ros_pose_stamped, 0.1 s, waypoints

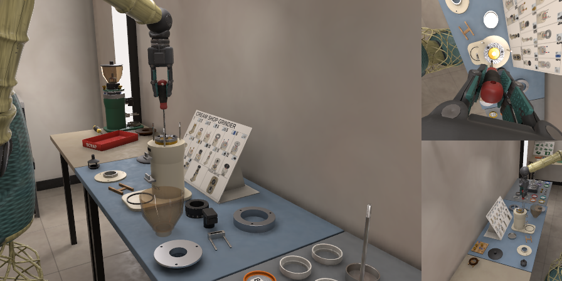R 628 -129 408, 0 -3 -100, 88 -48 1, 31. Base. Camera 151 -1365 594, 46 85 -27, 88 -48 -1
pose: {position: {x: 0.6278, y: -0.1290, z: 0.4080}, orientation: {x: 0.861, y: 0.509, z: -0.008, w: 0.010}}
gripper: {position: 0.0305}
base: {forward: 0.0000, left: 0.0000, turn_left: 0.000}

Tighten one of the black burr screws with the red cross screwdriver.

pose: {position: {x: 0.6279, y: -0.1300, z: 0.4104}, orientation: {x: 0.554, y: 0.833, z: -0.005, w: 0.010}}
gripper: {position: 0.0000}
